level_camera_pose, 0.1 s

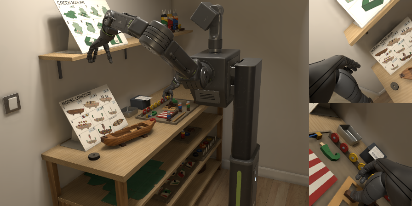R 73 646 2085, 0 100 -1, -94 0 35, 25, tips 13 20 105, 20 58 106, 5 58 106, -9 33 56, -18 33 50. L -245 220 1339, 0 100 0, 88 0 -47, 81, tips 13 10 103, 18 -89 104, 3 -90 105, -11 -90 102, -24 -88 86. Base. Camera 1574, -1 30 95, 100 4 0
R518661771500600499406500535025t500500500i500500500m500500500r500500500l500500500 L439555585500600500588500453081t500500500i500500500m500500500r500500500l500500500 B500500500

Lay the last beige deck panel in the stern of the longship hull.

R520667776499600500408499539024r500501499
